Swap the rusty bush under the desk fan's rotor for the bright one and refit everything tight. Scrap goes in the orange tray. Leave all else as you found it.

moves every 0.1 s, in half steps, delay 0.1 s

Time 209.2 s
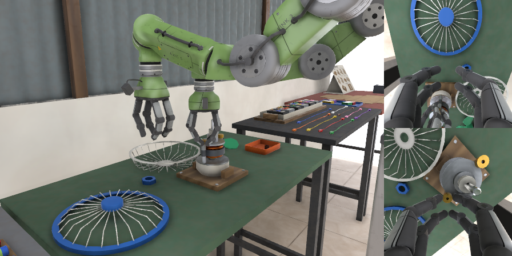C513 R511559472500600500600500502018t518483647i518517646m482508647r482492647e588502468 L476546448500600500426500567028t519522647i518478647m482478647r482522647e536500403

Rt500529484i500461477m500463473r500537473
Rt500533480i500457470m500459467r500541467
Rt500533480i500457470m500459467r500540467
Rt500532479i500455466m500457462r500542463
Rr500543462
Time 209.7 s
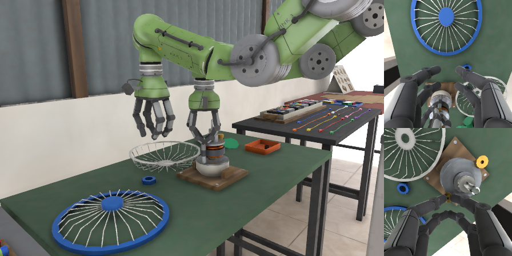C513 R511558472500600501600500502004t518491644i518512644m482505645r482496645e588502468 L476546448500600500426500567028t519522647i518478647m482478647r482522647e536500403

Rt500530480i500456466m500456461
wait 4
R502500500500500500500
hold
hold
hold
R502498500500500500500
Rm500457461r500542462
Ri500456465m500458461
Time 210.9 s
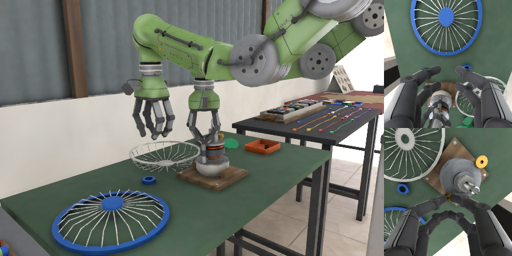C513 R511558472500600501600500501004t518491644i518511645m482504645r482496645e588502468 L476546448500600500426500567028t519522647i518478647m482478647r482522647e536500403

Rr500541462
Ri500457466m500460462r500540463
Rt500521487i500466477m500471475r500529476
Rt500503498i500489495m500498495r500502495
Rt500489503i500508502m500519503r500480503
Rt500486503i500512502m500522504r500477504
Rt500485503i500514502m500518504r500482504
Rt500493501i500507501m500508501
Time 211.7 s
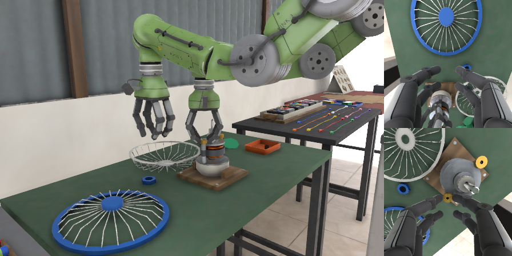C513 R511558472500600501600500501022t518480646i518518646m482521646r482478646e587502468 L476546448500600500426500567028t519522647i518478647m482478647r482522647e536500403

Rt500499500m500501500r500499500
Rt500502500i500499500r500501500
Rm500499500
Rm500498500r500502500
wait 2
R502508498498500500500t500505500i500495500m500496500r500504500
R504516496498498502500
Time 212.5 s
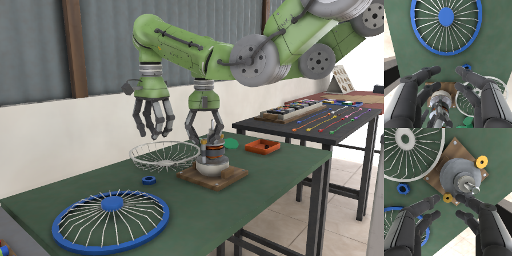C513 R511558472500600501600500501028t518478647i518522646m482523646r482477646e588502468 L476546448500600500426500567028t519522647i518478647m482478647r482522647e536500403

R504512496498498502500t500505500i500495500m500495500r500504500
Rt500505500i500495500m500495500r500504500
Rt501500500m500495500r500504500
Ri500496500m500495500r500504500
Rt500500499i500501500m500495500r500504500
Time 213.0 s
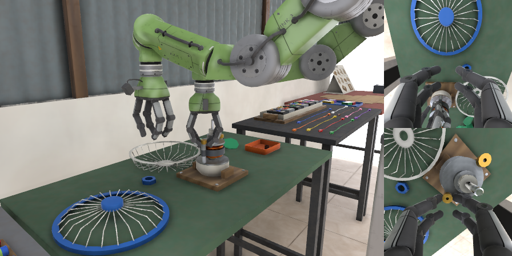C513 R511560471499600500600501502017t519483647i518516646m482516646r482483646e588502468 L476546448500600500426500567028t519522647i518478647m482478647r482522647e536500403

Rm500495500r500504500
Rm500495500r500504500
Rm500495500r500504500
Ri500502501m500495500r500504500
Rm500495500r500504500
